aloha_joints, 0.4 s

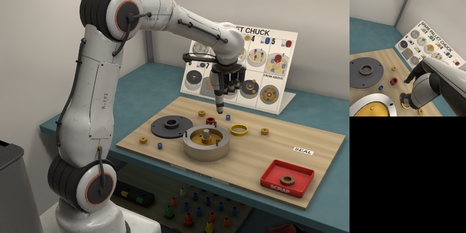R joints 11 16 104 26 41 -71, 671 -24 118, -2 0 -100, 91 41 -2, 21, tips 21 37 177, 22 97 179, 9 61 105, -14 57 93, -30 55 85. Torso joints 481. Base. Camera -450 -595 776, 72 49 -49, 53 -85 -6
[0.192, 0.280, 1.807, 0.448, 0.719, -1.242, 0.15, 0.021, 0.037, 0.177, 0.022, 0.097, 0.179, 0.009, 0.061, 0.105, -0.014, 0.057, 0.093, -0.030, 0.055, 0.085, 0.481, 0.000, 0.000, 0.000]

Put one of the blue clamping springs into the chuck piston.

[0.146, 0.488, 1.601, 0.441, 0.656, -1.150, 0.15, 0.022, 0.036, 0.177, 0.022, 0.096, 0.179, 0.009, 0.061, 0.105, -0.014, 0.057, 0.094, -0.030, 0.055, 0.085, 0.481, 0.000, 0.000, 0.000]
